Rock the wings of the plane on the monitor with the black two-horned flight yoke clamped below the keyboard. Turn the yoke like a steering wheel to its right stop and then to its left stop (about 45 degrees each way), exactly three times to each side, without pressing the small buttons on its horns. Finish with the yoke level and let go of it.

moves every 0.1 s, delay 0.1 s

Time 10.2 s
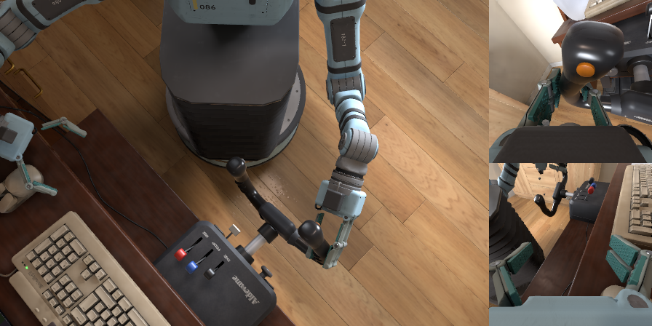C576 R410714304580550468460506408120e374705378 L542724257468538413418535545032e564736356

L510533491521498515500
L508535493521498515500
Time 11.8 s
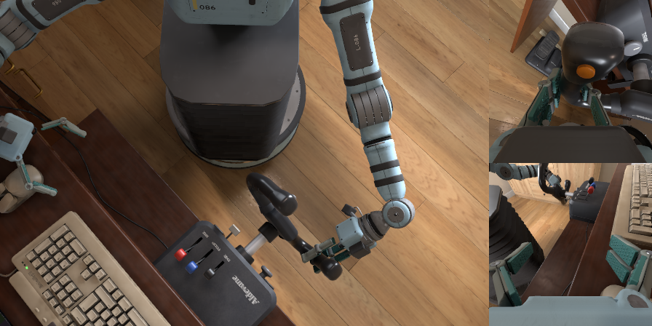C576 R410714304580550468460506408120e374705378 L543762257427554458433432530032e568717338

hold
L500495498495500493500
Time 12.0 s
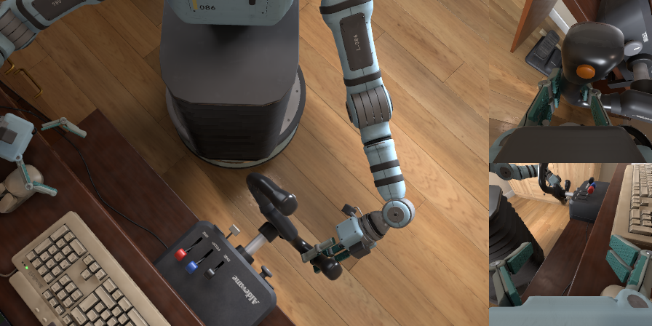C576 R410714304580550468460506408120e374705378 L543762257427554458433433530032e568717338

L503487495489499487500
L505478493484499482500
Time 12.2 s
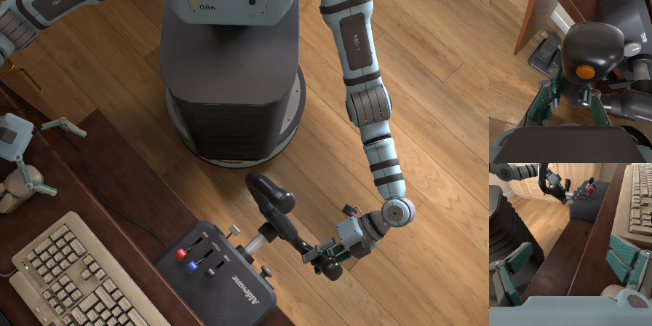C576 R410714304581550468460506408120e374705378 L544759255432557453427441534032e568721340

L504472494480500481500
L503468495478501479500
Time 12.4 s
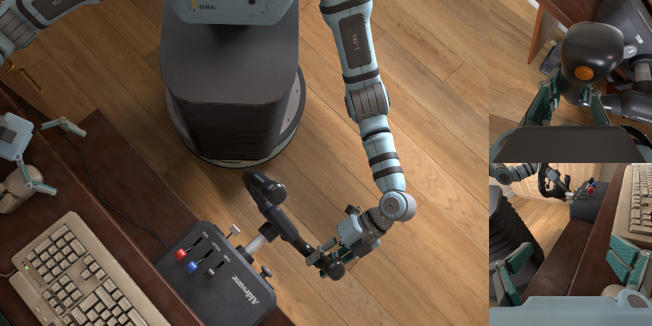C576 R410714304581550468460506408120e374705378 L545753254441559445419457540033e569725344

L500466498477501480500
L497467501478502480500
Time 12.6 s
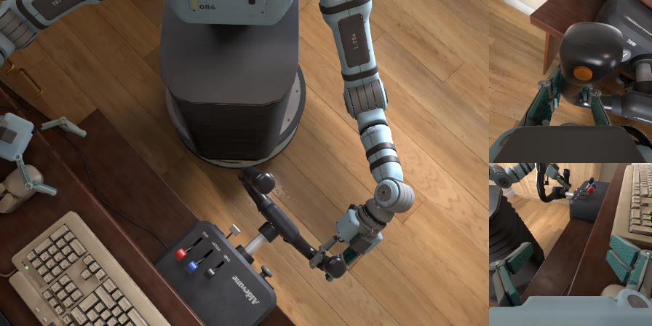C576 R410714304581550468460506408120e374705378 L546745253450558435414477545033e569728348

L495467503478502481500
L492467506478502480500
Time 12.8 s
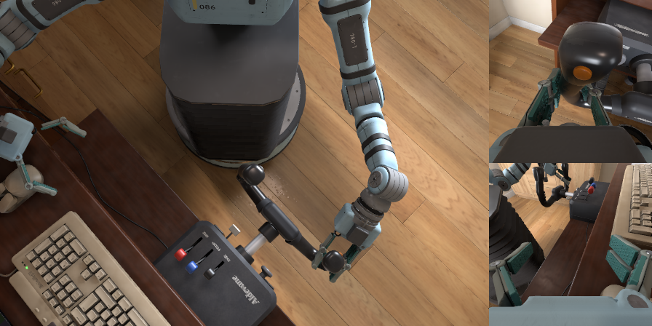C576 R410714304581550468460506408120e374705378 L546737253459554426412497547033e568731351

L490468509478502480500
L488470512479502480500
